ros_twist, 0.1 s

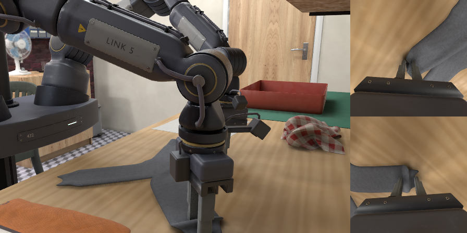R 662 -176 14, -3 4 -100, 70 -71 -5, 30. L 587 130 14, -5 -4 -100, -81 -58 6, 15. Base. Camera 831 -594 281, -44 87 -22, 89 45 0

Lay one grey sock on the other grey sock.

right_twist: {linear: {x: -0.008, y: 0.000, z: 0.011}, angular: {x: 0.00, y: 0.00, z: 0.00}}
right_gripper: {position: 0.020}
left_twist: {linear: {x: -0.006, y: -0.005, z: 0.001}, angular: {x: 0.00, y: 0.00, z: 0.00}}
left_gripper: {position: 0.008}
cmd_vel: {linear: {x: 0.000, y: 0.000}, angular: {z: 0.00}}
